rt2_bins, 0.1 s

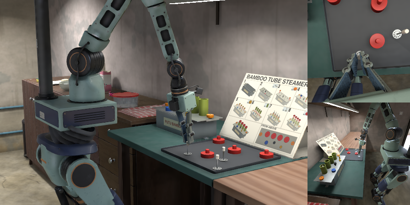R 356 -189 851, 22 3 -97, 15 -99 0, 10. Base. Camera -650 -1540 1283, 53 83 -17, 84 -54 -1

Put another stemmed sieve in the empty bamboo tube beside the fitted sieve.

0 128 129 139 128 128 128 240 128 128 128
